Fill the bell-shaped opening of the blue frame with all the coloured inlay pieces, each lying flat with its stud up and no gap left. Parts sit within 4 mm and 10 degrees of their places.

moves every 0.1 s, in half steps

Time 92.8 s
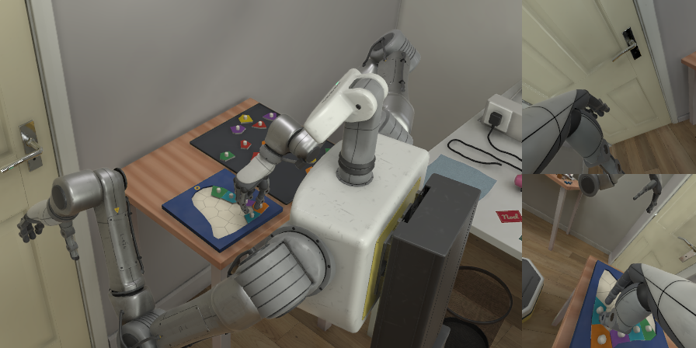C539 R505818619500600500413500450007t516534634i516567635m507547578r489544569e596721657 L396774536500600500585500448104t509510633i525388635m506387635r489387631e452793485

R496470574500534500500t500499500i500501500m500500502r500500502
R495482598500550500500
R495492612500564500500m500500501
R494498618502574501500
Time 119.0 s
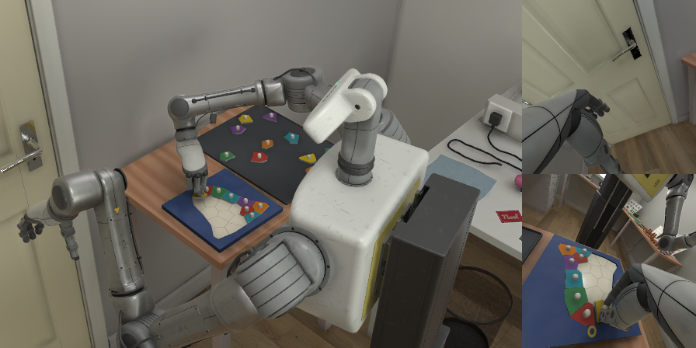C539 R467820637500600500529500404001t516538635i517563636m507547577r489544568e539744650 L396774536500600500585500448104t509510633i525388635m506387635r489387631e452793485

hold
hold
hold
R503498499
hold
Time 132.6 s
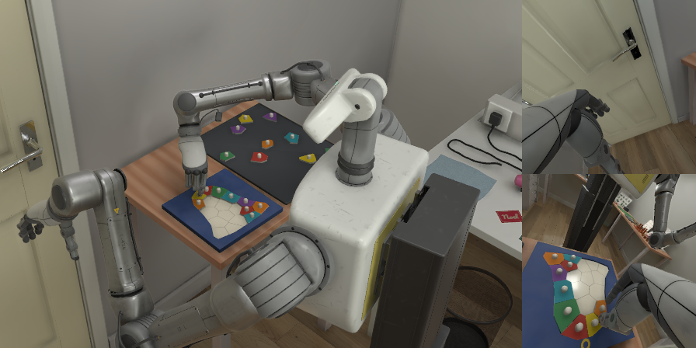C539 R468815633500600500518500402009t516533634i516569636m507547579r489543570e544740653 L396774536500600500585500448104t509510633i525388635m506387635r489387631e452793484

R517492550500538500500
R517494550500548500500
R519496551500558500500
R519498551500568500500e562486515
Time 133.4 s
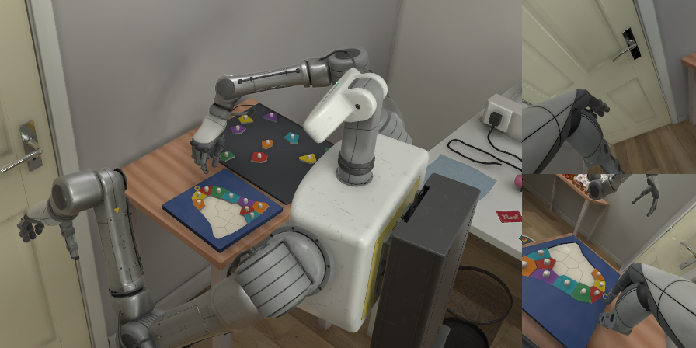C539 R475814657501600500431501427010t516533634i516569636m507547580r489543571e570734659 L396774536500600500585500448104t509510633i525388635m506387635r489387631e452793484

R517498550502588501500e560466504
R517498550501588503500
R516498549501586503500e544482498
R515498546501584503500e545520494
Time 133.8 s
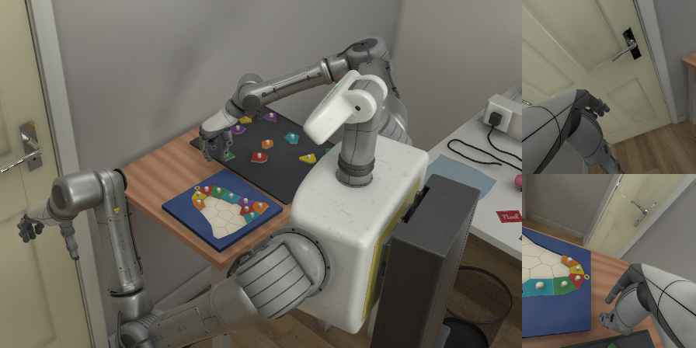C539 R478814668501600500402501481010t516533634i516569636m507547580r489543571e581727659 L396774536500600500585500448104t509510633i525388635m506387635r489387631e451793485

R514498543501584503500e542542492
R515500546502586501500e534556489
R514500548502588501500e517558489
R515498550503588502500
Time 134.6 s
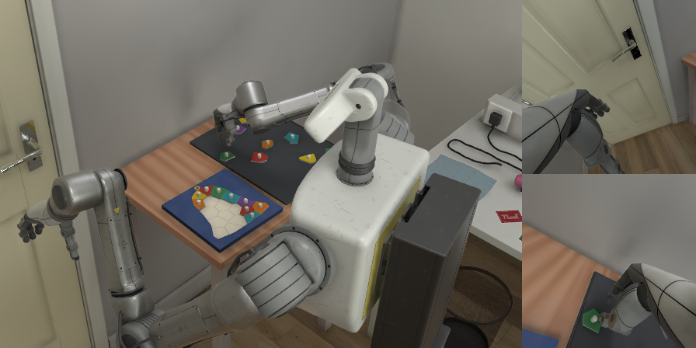C539 R485814689499600499450501587010t516533634i516569636m507547580r489543571e586745656 L396774536500600500585500448104t509510633i525388635m506387635r489387631e452793484

R515498550503588499500
R515498550502588497500
R516496549502584497500
R514496548502578497500
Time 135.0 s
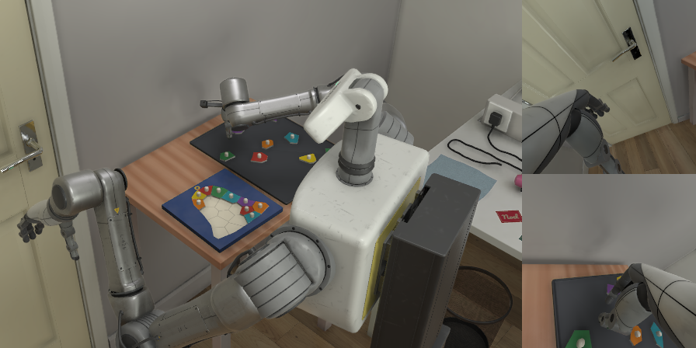C539 R488814700499600499509501600010t516533634i516569636m507547580r489543571e573752655 L396774536500600500585500448104t509510633i525388635m506387635r489387631e452793484

R516498549501566498500e425516491
R516500549501556498500e429508491
R515500550501546498500
R514504548501538498500
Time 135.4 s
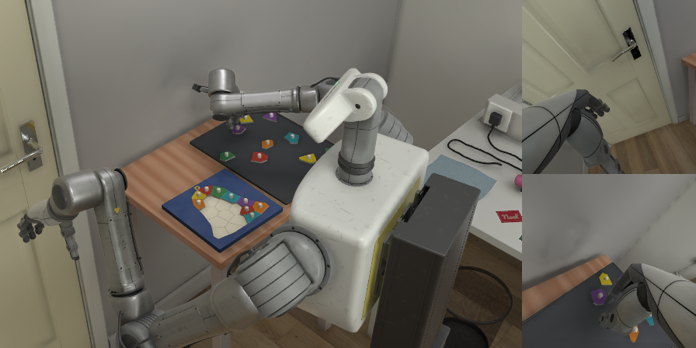C539 R491815711499600499549501587010t516533634i516569636m507547580r489543571e561754653 L396774536500600500585500448104t509510633i525388635m506387635r489387631e452793484

R515508546501526498500
R516514542501516498500
R510518528503508499500
R506520513
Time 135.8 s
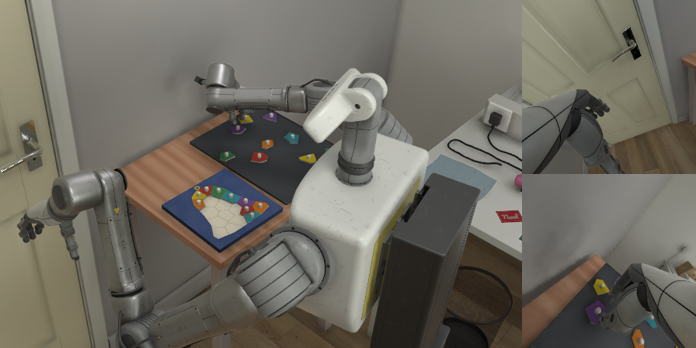C539 R493818721499600499561501579010t516533634i516569636m507547580r489543571e553755651 L396774536500600500585500448104t509510633i525388635m506387635r489387631e452793484

R502512504
hold
hold
hold
R501498496
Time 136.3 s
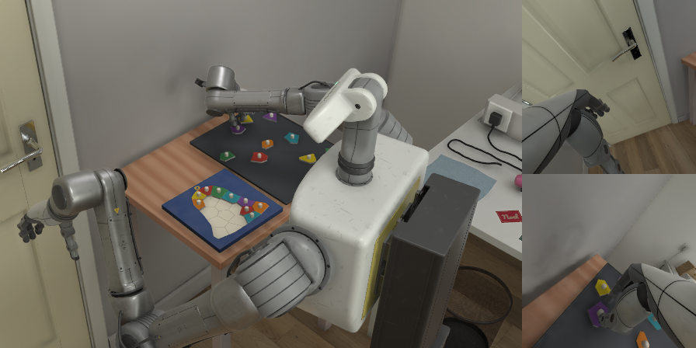C539 R494820722500600500561500579010t516532634i516569636m507547580r489543571e552755651 L396774536500600500585500448104t509510633i525388635m506387635r489387631e452793484

hold
hold
R499496494
hold
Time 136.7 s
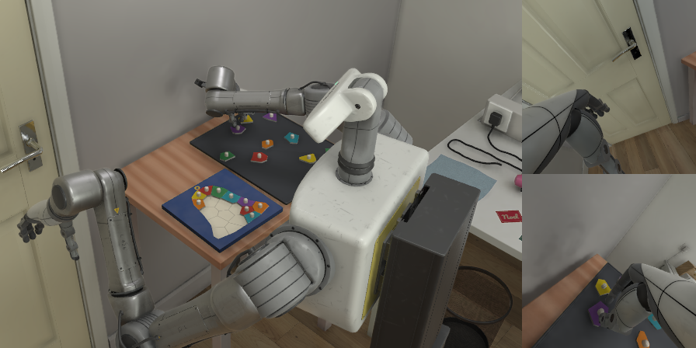C539 R493820721500600500561500579010t516532634i516569636m507547580r489543571e552756651 L396774536500600500585500448104t509510633i525388635m506387635r489387631e452793484

hold
hold
R502502497
R502506497
R504512498
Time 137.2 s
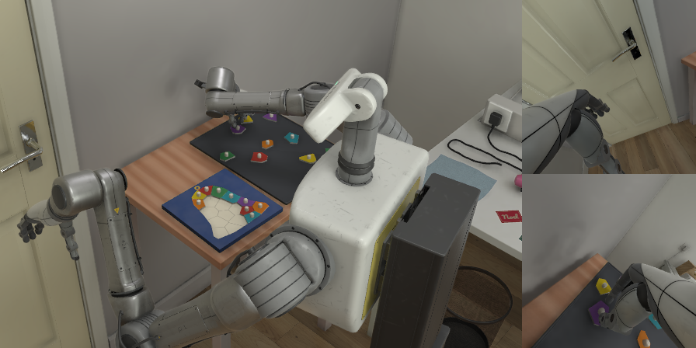C539 R493821721500600500561500579010t516532634i516569636m507547580r489543571e552756650 L396774536500600500585500448104t509510633i525388635m506387635r489387631e452793484

R502514497
R502514497
R502510497
hold
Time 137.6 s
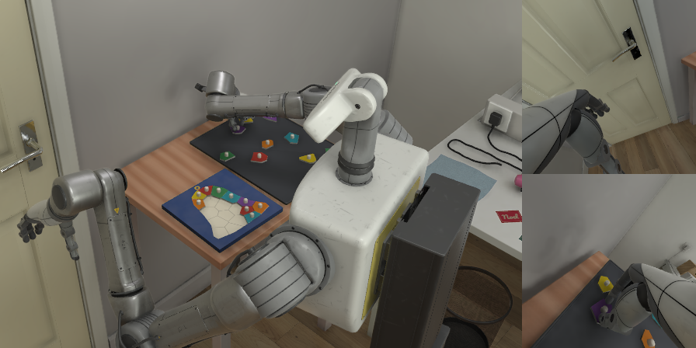C539 R494824721500600500561500579010t516533634i516569636m507547580r489543571e551758650 L396774536500600500585500448104t509510633i525388635m506387635r489387631e452793484

hold
Rt500502500i500497500
Rt501505500i501494500
Ri501494500
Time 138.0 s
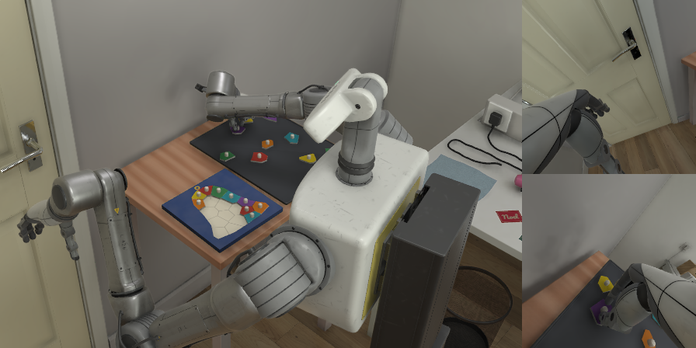C539 R494824721500600500561500579005t516535634i517566636m507547580r489543571e551758650 L396774536500600500585500448104t509510633i525388635m506387635r489387631e452793484

Rt501504500i501493500
Rt500499500i501493500
Ri501493500
Rt500503499i500496498
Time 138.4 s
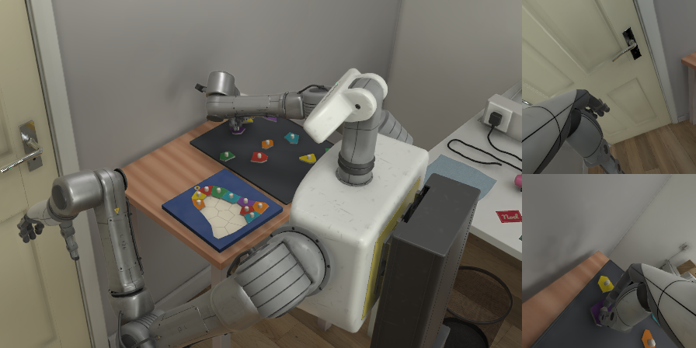C539 R494824721500600500561500579004t516534635i518559637m507547580r489543571e551758650 L396774536500600500585500448104t509510633i525388635m506387635r489387631e452793484

Rt501506499m500500498r500500499
Rt501506499m500500497r500500498
hold
Rm500499498r500500498
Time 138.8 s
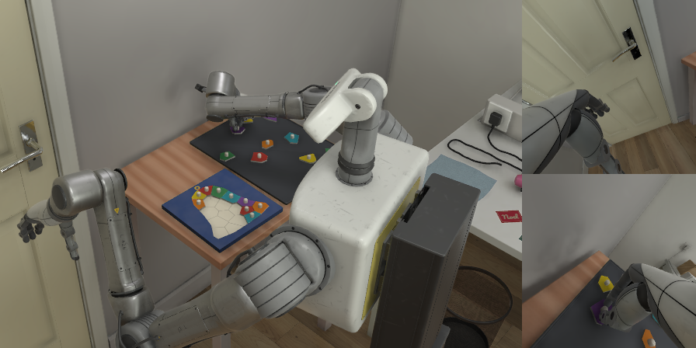C539 R494824721500600500561500579002t516536634i517561636m507547577r489544569e551758650 L396774536500600500585500448104t509510633i525388635m506387635r489387631e452793484

hold
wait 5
R502484497
R502468497
R501456488500496500500
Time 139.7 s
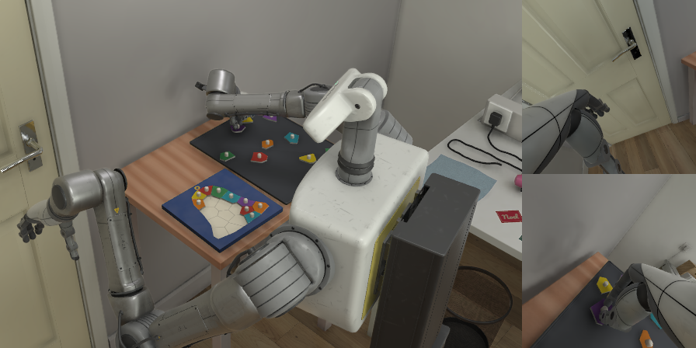C539 R494821721500600500561500579002t516536634i517561636m507547577r489544568e553757650 L396774536500600500585500448104t509510633i525388635m506387635r489387631e452793484

R497454476500490500500e522478514
R495458463500482500500
R492468454500474500500
R490480446498462499500
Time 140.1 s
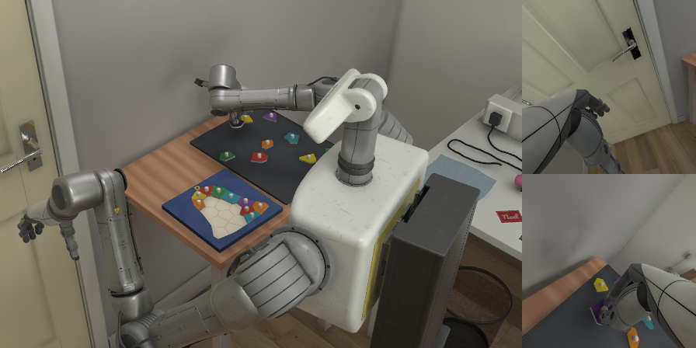C539 R493814715500600501551500586002t516536634i517561636m507547577r489544568e561753653 L396774536500600500585500448104t509510633i525388635m506387635r489387631e452793484

R490486443498452499500
R490490443500442500500
R492494444500432500500
R492496444498424499500e568474507
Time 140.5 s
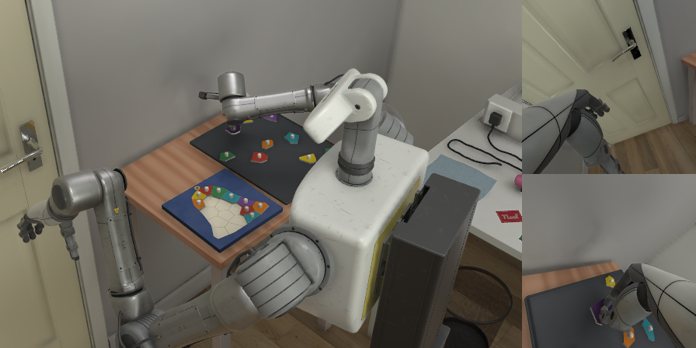C539 R491812705500600501520499598002t516536634i517561636m507547577r489543568e574751655 L396774536500600500585500448104t509510633i525388635m506387635r489387631e452793484

R490498443497418501500e563470506
R490498443499414502500e562466505
R490498443499414502500
R490498443497412501500
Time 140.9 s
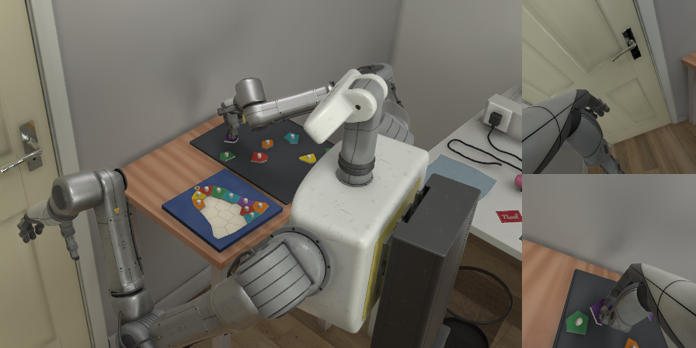C539 R488812693501600501456499590002t516536634i517561636m507547577r489543568e587744656 L396774536500600500585500448104t509510633i525388635m506387635r489387631e452793484

R489496445497412501500
R489496445499412502500
R490498443499414502500
R490498443499414502500e492448509
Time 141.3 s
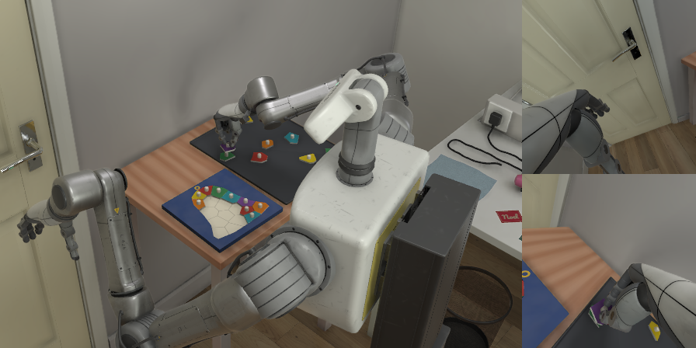C539 R486812681501600501412501547002t516536634i517561636m507547577r489543568e593736657 L396774536500600500585500448104t509510633i525388635m506387635r489387631e452793484

R490496443499414502500e479444510
R489494447497414501500e467450509
R489496447497416501500
R488496446497416501500
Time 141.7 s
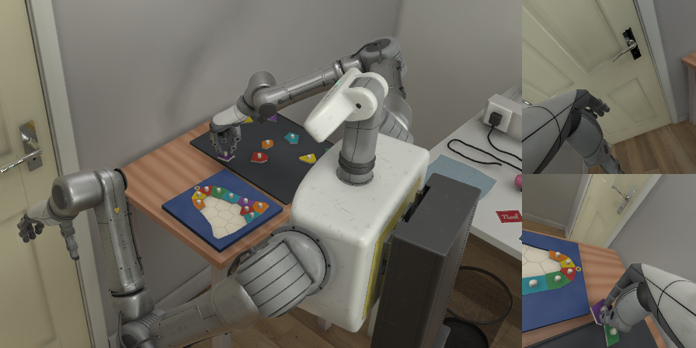C539 R484812670501600501401501488002t516536634i517561636m507547577r489544568e588726658 L396774536500600500585500448104t509510633i525388635m506387635r489387631e452793484

R487496443499414502500
R487496441497412501500
R487496441498412499500
R487494441498412499500
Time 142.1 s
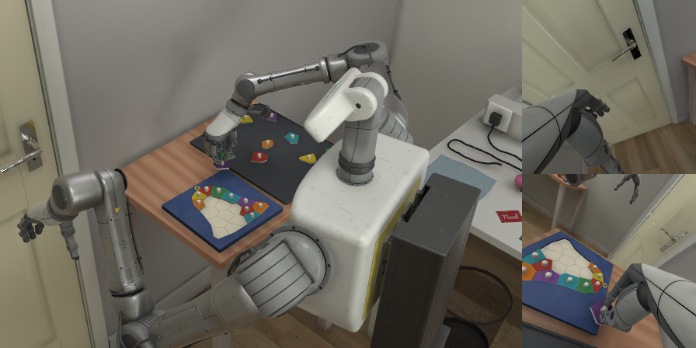C539 R482812659500600501425500433002t516536634i517561636m507547577r489544568e579731659 L396774536500600500585500448104t509510633i525388635m506387635r489387631e452793484

R487496443498414499500e420528497
R487496443498418499500
R488498442498424499500
R488498442500434500500
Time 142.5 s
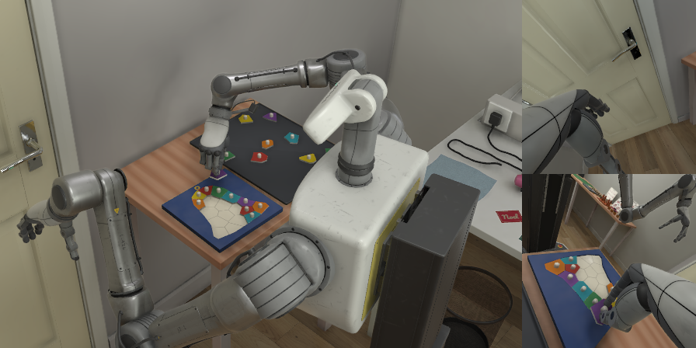C539 R480812648500600500474500403002t516536634i517561636m507547577r489544568e565736658 L396774536500600500585500448104t509510633i525388635m506387635r489387631e452793485

R488500442501444498500
R489504445501454498500
R489508445501464498500
R492520451500474500500
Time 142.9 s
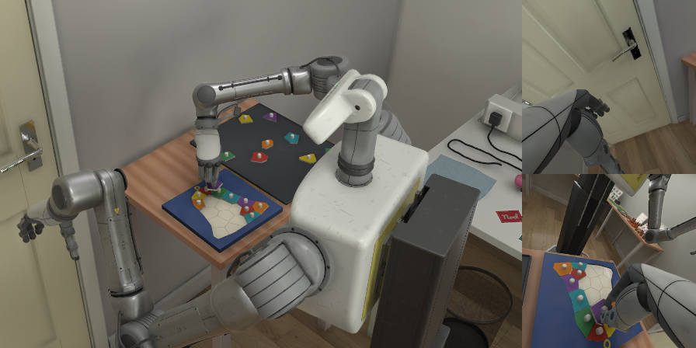C539 R477813637500600500508500400002t516536634i517561636m507547577r489543568e555739656 L396774536500600500585500448104t509510633i525388635m506387635r489387631e452793485

R493528460498484499500e467518488
R497530476498492499500
R499526490500498500500
R502518497
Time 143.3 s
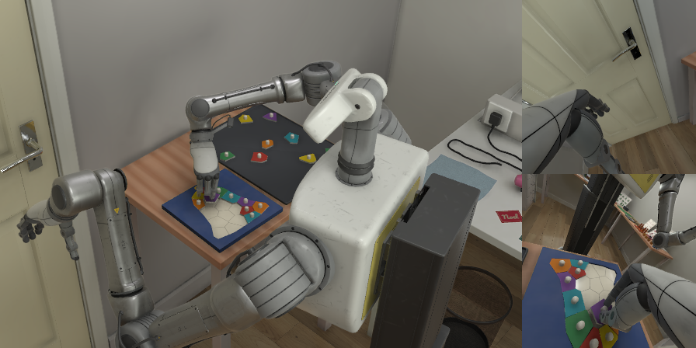C539 R476819632500600500516500401002t516536634i517561636m507547577r489544568e551743654 L396774536500600500585500448104t509510633i525388635m506387635r489387631e452793484

hold
hold
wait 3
R500496500
hold
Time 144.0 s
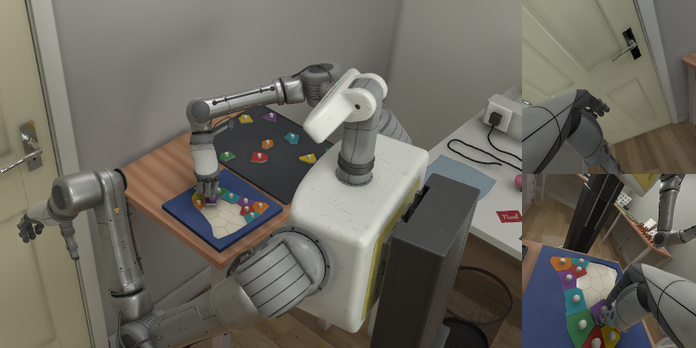C539 R476820632500600500516500401002t516536634i517561636m507547577r489544568e551743654 L396774536500600500585500448104t509510633i525388635m506387635r489387631e452793484

hold
hold
R501500496500498500500
R502504494500496500500
R501506496
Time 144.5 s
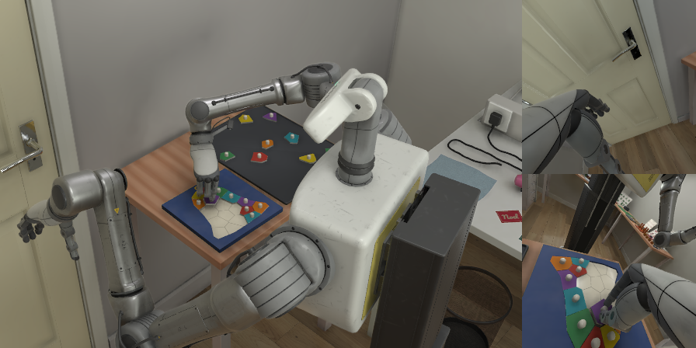C539 R476821631500600500517500401002t516536634i517561636m507547577r489544568e550744654 L396774536500600500585500448104t509510633i525388635m506387635r489387631e452793484

R501506498
R501506498
R500504500502502501500
R497502501
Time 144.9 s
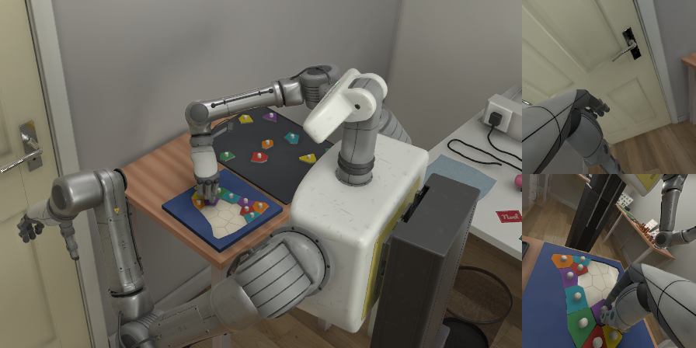C539 R476823632500600500517500401002t516536634i517561636m507547577r489544568e550745654 L396774536500600500585500448104t509510633i525388635m506387635r489387631e452793484

R497500501500502500500
R500498500500502500500
R501498498
hold
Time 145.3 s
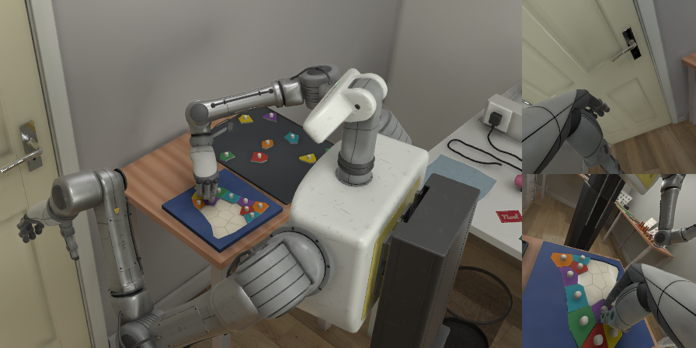C539 R476823632500600500516500401002t516536634i517561636m507547577r489544568e550745654 L396774536500600500585500448104t509510633i525388635m506387635r489387631e452793484

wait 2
Rt500503499
R501496498t500501500i500499500
Rt500499500i500501500
hold
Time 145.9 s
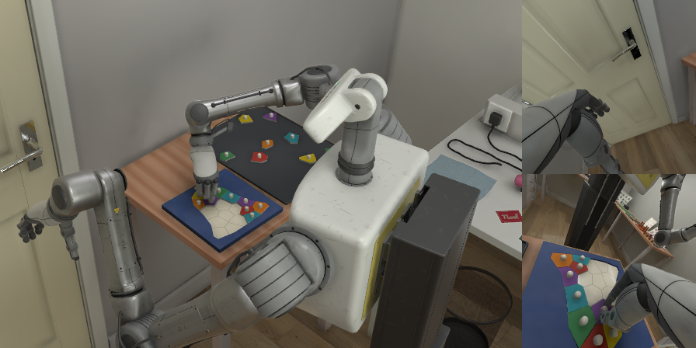C539 R476823632500600500516500401003t516536635i517562636m507547577r489544568e550745654 L396774536500600500585500448104t509510633i525388635m506387635r489387631e452793484

Rt500499500i500501500
R501494498t500499500i500501500
R501484498t499497500i499503500
R503470499500502500500t499496500i499504500
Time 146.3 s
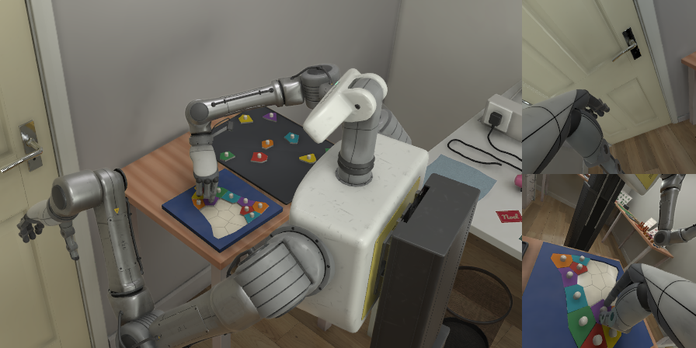C539 R476821632500600500516500401005t516534635i517563636m507547577r489544568e550744654 L396774536500600500585500448104t509510633i525388635m506387635r489387631e452793484

R515462517500512500500t499498500i499505500m500500502r500500501
R530462542500526500500t500500499r500500502
R549472571500548500500t500501500m500500502r500500503e576468519
R562484591500568500500t500501500m500500502e596466518
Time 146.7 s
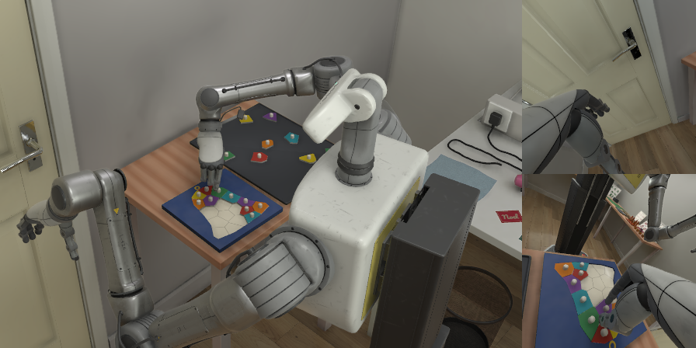C539 R481814640500600500497500400009t516532634i516567636m507547579r489543570e561738657 L396774536500600500585500448104t509510633i525388635m506387635r489387631e452793484

R573494604500580500500i500501500e609466513
R573496606500584500500e608466504
R572496605499586502500e599464499
R570498604500586500500e588464494
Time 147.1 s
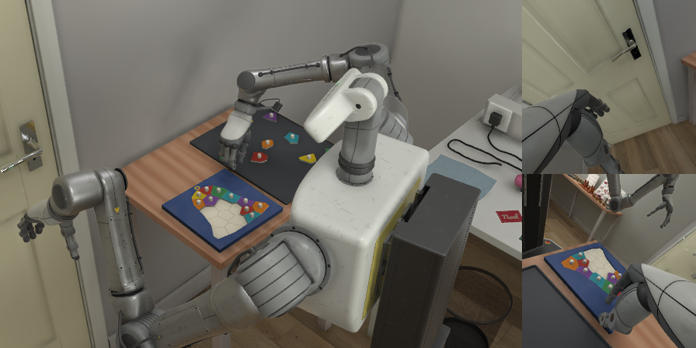C539 R496814663500600500442500419009t516533634i517568636m507547580r489543571e583730659 L396774536500600500585500448104t509510633i525388635m506387635r489387631e452793484

R564502595502584501500e579466490
R557504584502578501500e563468489
R547512567502560501500e539480492 Le503500507
R535518552502540501500e517492497
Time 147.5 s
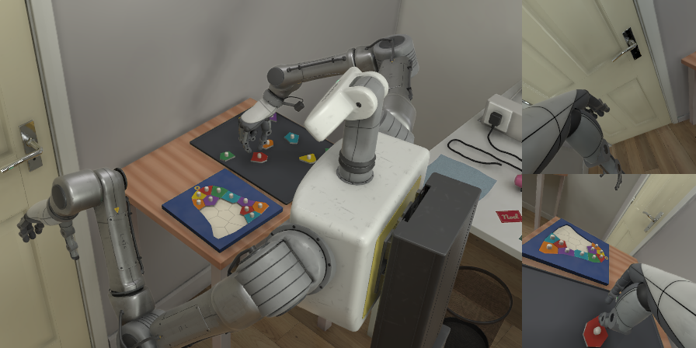C539 R507815681500600500408500461009t516533634i517568636m507547580r489544571e597723657 L396774536500600500585500448104t509510633i525388635m506387635r489387631e452792485

R521524530502520501500e503508499
R508520513e494516501
R504514501e492516502
Re494510501
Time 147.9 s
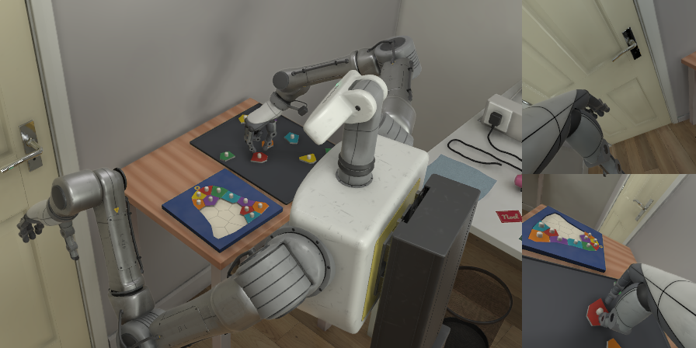C539 R510820686500600500405500469009t516533634i517568636m507547580r489544571e598725656 L396774536500600500585500448104t509510633i525388635m506387635r489387631e452793485

hold
hold
R499500497
R499506497
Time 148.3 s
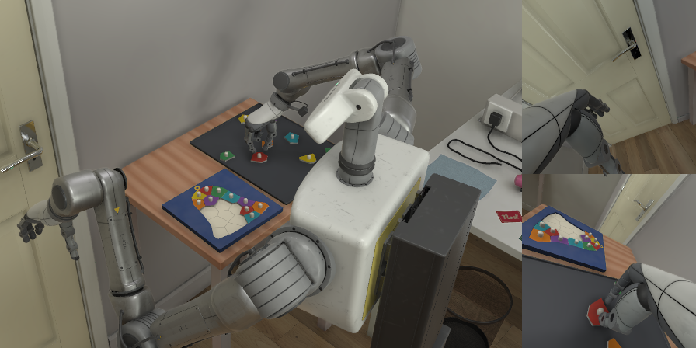C539 R510820685500600500405500469009t516533634i517568636m507547580r489544571e598725656 L396774536500600500585500448104t509510633i525388635m506387635r489387631e452793485

R501512496
R501516496
R501514496
R501508498
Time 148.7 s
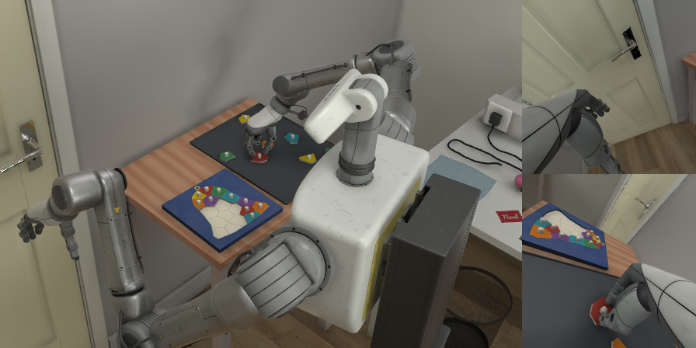C539 R510823685500600500405500469009t516533634i517568636m507547580r489544571e597727656 L396774536500600500585500448104t509510633i525388635m506387635r489387631e452793485

R501502498
hold
hold
Rt500502500i500498500
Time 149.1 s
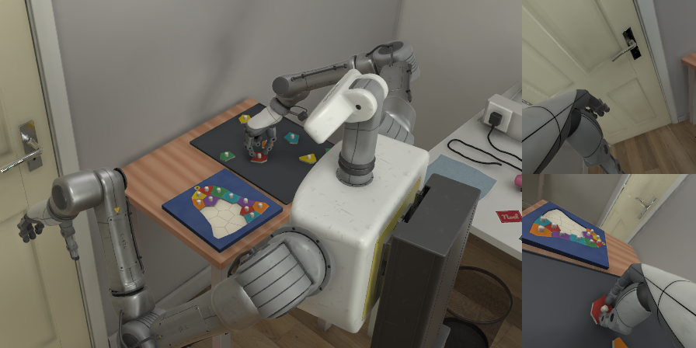C539 R510824685500600500405500469009t516533634i517568636m507547580r489544571e597728656 L396774536500600500585500448104t509510633i525388635m506387635r489387631e452793485

Rt501505500i501495500
Rt501505500i501495500
Rt501505500i501494500
Rt501505500i500495500
